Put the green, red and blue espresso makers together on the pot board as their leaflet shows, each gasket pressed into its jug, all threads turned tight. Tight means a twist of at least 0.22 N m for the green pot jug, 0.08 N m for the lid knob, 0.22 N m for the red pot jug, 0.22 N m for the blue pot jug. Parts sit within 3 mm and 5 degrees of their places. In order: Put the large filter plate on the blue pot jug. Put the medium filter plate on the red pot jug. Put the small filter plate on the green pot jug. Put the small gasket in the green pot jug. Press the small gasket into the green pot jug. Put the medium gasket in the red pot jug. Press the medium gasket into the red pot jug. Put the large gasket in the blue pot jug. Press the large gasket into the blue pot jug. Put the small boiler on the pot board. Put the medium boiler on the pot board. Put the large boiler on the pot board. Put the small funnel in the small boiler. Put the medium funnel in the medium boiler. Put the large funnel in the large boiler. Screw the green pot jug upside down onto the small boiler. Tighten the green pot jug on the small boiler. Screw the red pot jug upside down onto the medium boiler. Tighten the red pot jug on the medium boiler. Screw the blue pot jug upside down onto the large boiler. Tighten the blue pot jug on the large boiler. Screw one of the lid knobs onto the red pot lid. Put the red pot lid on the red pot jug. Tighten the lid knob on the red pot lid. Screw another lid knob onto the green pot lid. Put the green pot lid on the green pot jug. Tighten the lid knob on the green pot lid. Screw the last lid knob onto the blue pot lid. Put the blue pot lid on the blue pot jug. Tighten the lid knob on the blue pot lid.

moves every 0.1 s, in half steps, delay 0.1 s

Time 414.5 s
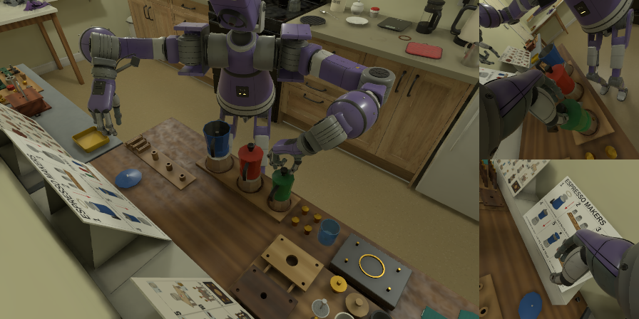C544 R408631424500600500489500401034t515523624i523572626m506572625r490540566e378608511 L535660409496600496580501439034t515478624i524429625m506428626r490460566e603611447

L498468499
L498464499
L500466500
L500474500
L500480500
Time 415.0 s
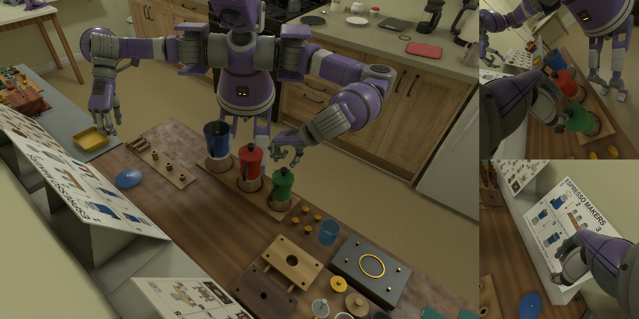C544 R408631424500600500489500401034t515523624i523572626m506572625r490540566e378608511 L535651409496600496580501439034t515478624i524429625m506428626r490460566e603608446

L500488500
hold
hold
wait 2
R453490496500504500500 L536486496503464499500e535490534
R405478494500510500500 L571470491504430499500e565486568
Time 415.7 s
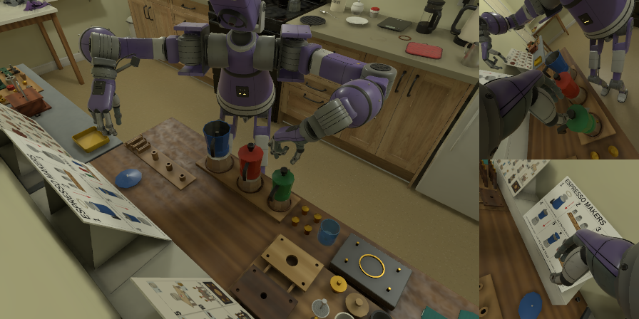C544 R408631424500600500489500401034t515523624i523572626m506572625r490540566e378608511 L535648409496600496580501439034t515478624i524429625m506428626r490460566e603607446

R389472495500512500500 L586462492504418499500
R390472493499512502500 L584464492504420499500
R386476491500512500500 L583466487504418499500
R386474491500512500500 L581464486503418499500
R388472492499512502500 L582462491503418499500
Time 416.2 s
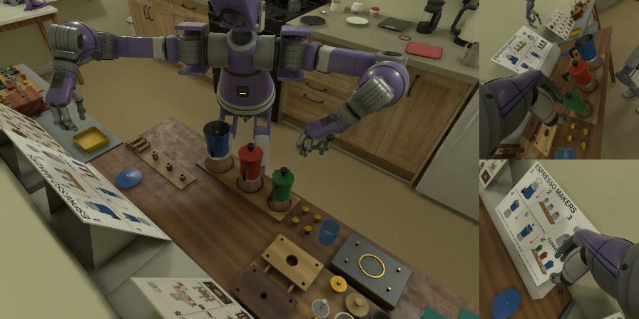C544 R379624422500600501479501402034t515523624i523572626m506572625r490540566e378607512 L557640406498600499600502508034t515478624i524429625m506428626r490460566e619606466

R390474493499510502500 L579464492503420499500
R388482492499512502500 L567472492503434499500
R393498492499512502500 L547480493503454499500
R420544493499508502500 L523490495501476498500
R450586493499506504500 L507496498
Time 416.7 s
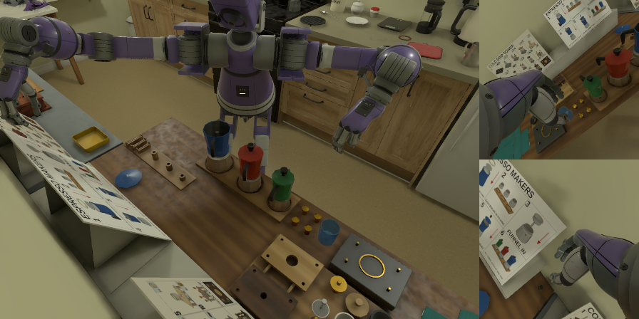C544 R352619420501600500469501405034t515523624i523572626m506572625r490540566e379605504 L575632404500600500577500564034t515478624i524429625m506428626r490460566e625607480

R467608497
R475612498499502502500
R477614498
R479614499498502499500
R479612499498504499500
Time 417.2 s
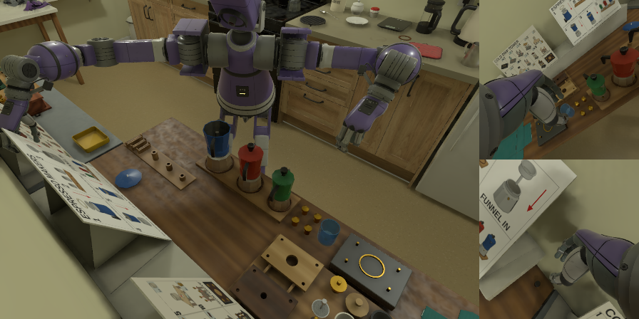C544 R339647419500600501466501406034t515523624i523572626m506572625r490541566e378611507 L577631404500600500573500569034t515478624i524429625m506428626r490460566e626607481

R477610498e501516492
R477614498499502502500e501516479
R478606496499502502500
R484586498500502500500
R487566500
